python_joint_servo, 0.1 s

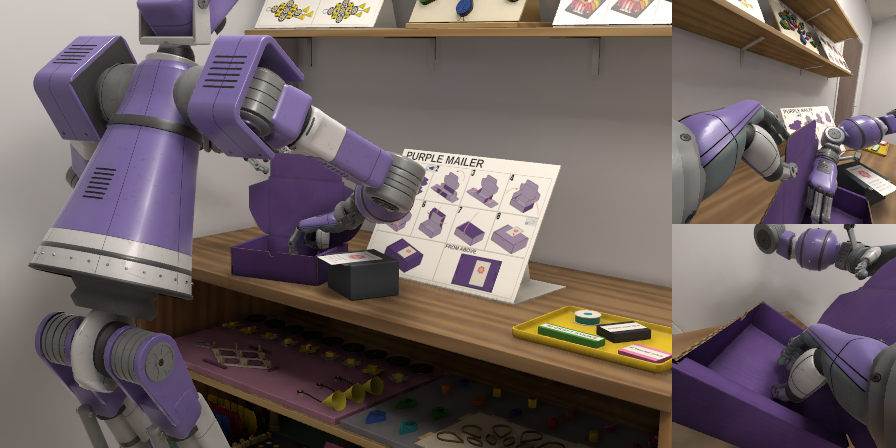R joints 76 33 -77 78 117 -49 -75, 471 -7 25, -3 30 -95, -4 95 30, 30, tips 16 25 125, 24 70 125, 7 70 125, -10 40 66. L joints 54 37 -18 91 108 -64 -19, 517 108 237, -14 -77 -62, -71 51 -48, 39, tips 15 -21 124, 24 -75 125, 6 -75 125, -10 -40 66. Torso joints 467. Base. Camera -1252 -1174 524, 83 52 -19, 53 -85 0
right.servo_j([1.325, 0.579, -1.344, 1.356, 2.036, -0.860, -1.309])
right.gripper.move(0.030)
right.move_thumb(0.016, 0.025, 0.125)
right.move_index(0.024, 0.070, 0.125)
right.move_middle(0.007, 0.070, 0.125)
right.move_ring(-0.010, 0.040, 0.066)
left.servo_j([0.936, 0.647, -0.310, 1.589, 1.887, -1.110, -0.337])
left.gripper.move(0.039)
left.move_thumb(0.015, -0.021, 0.124)
left.move_index(0.024, -0.075, 0.125)
left.move_middle(0.006, -0.075, 0.125)
left.move_ring(-0.010, -0.040, 0.066)
torso.move(0.467)
base.move(0.000, 0.000, 0.000)

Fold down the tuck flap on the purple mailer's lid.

right.servo_j([1.304, 0.566, -1.335, 1.325, 2.046, -0.861, -1.351])
right.gripper.move(0.043)
right.move_thumb(0.008, 0.013, 0.125)
right.move_ring(-0.010, 0.040, 0.065)
left.servo_j([0.918, 0.620, -0.302, 1.620, 1.858, -1.069, -0.400])
left.gripper.move(0.032)
left.move_thumb(0.015, -0.022, 0.124)
left.move_index(0.023, -0.070, 0.125)
left.move_middle(0.006, -0.070, 0.125)
